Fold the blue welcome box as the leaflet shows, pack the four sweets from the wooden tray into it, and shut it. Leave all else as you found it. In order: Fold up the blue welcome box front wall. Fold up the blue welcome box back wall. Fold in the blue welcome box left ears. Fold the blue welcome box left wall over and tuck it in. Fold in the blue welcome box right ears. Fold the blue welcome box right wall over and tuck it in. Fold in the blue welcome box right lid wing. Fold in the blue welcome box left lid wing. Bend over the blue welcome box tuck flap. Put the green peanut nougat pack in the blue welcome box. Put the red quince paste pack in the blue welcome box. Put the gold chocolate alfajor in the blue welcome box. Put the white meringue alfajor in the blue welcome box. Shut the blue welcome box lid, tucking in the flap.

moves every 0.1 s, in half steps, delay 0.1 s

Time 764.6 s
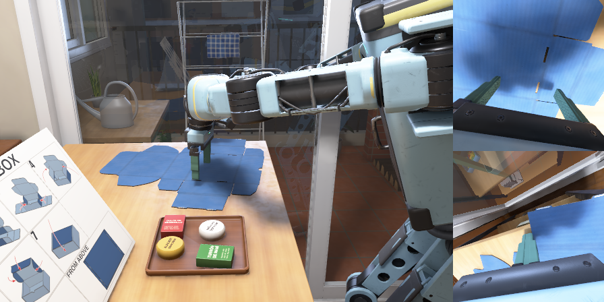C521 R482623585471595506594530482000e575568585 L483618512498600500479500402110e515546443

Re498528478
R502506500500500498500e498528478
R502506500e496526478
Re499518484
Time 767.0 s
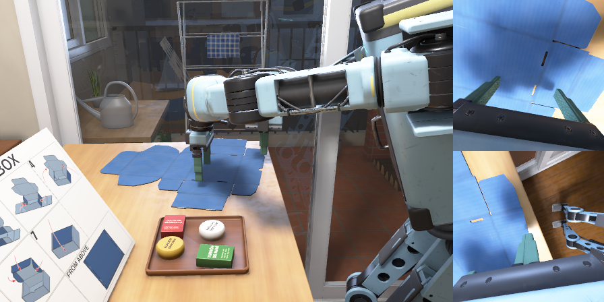C521 R533616534503600499599497483000e585574587 L485618510500600500486500401110e513546441

R504506496
hold
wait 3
R502500498
hold
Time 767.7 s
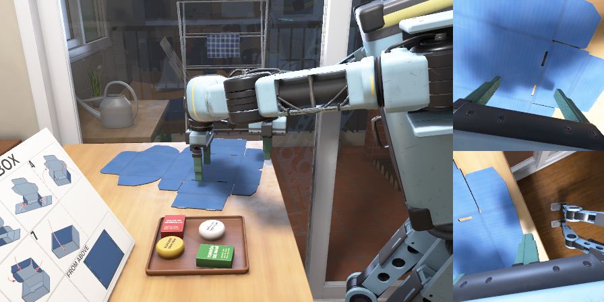C521 R534618533503600499599497483000e586574587 L485618510500600500486500401110e513546441

hold
hold
R506516498 L502514498500502500500
R510528495 L502528498500506500500
R508532497 L502530498
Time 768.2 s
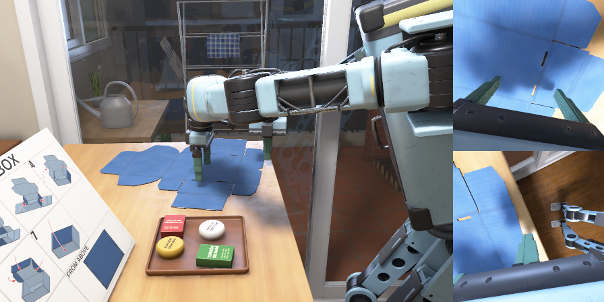C521 R535620532503600499599497483000e587575587 L485621510500600500485500401110e514548441

R502526500500502500500 L500522500
R500518500 L500514500
hold
hold
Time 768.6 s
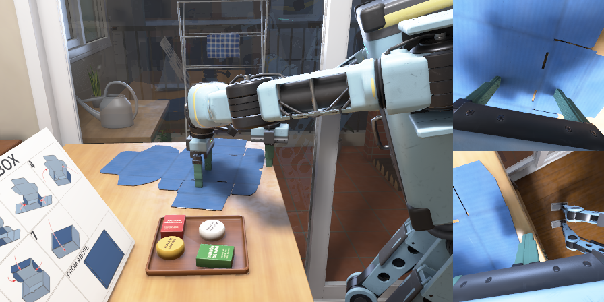C521 R536623532503600499598497483000e588576587 L485623510500600500483500401110e515549441

B500500499
R498510502500498500500 L500510498500498500500 B500502497
R498510504500496500500 L500510498500496500500 B501505494
R496510506500496498500 L502510498 B501509490
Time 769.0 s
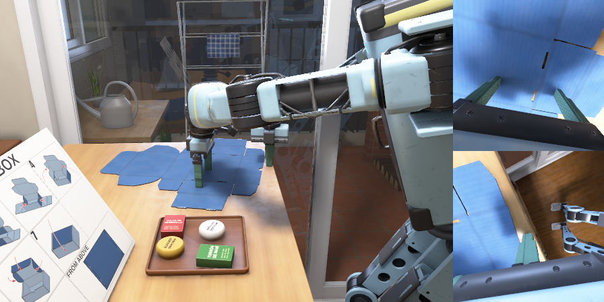C521 R536623532502600499599498483000e588576586 L485623510500600500483500401110e514549441

R497510508500496498500 L502510498500494500500 B502511487
R495510508500494498500 L502510496500492500500 B502513485
R495510508500492498500 L502510496500492498500 B502514484
R495510508500494500500 L502510496500492498500 B502514483
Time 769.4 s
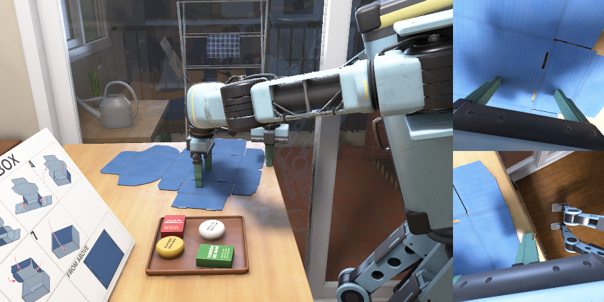C521 R536623532503600499599497483000e591575583 L485623510499600500484500401110e510549439

R495510508500494500500 L502510496500492500500 B503514483
R495510508500494498500 L502510496500492500500 B503513484
R495510508500494498500 L502510496500494500500 B502512485
R495510508500496498500 L500510498500494500500 B502510487
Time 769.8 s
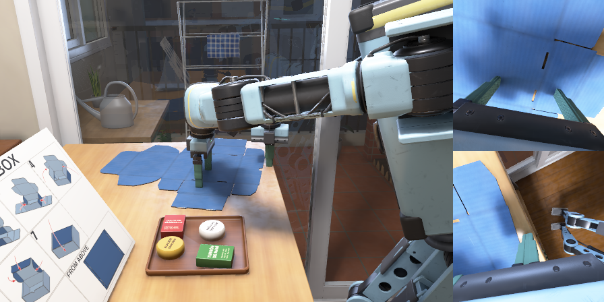C521 R536623532503600500599497483000e595574579 L485623510500600500484500401110e506549438

R496510506500496500500 B501508490
R498510506 L500510500500498498500 B501506493
hold
L500510502500500500500
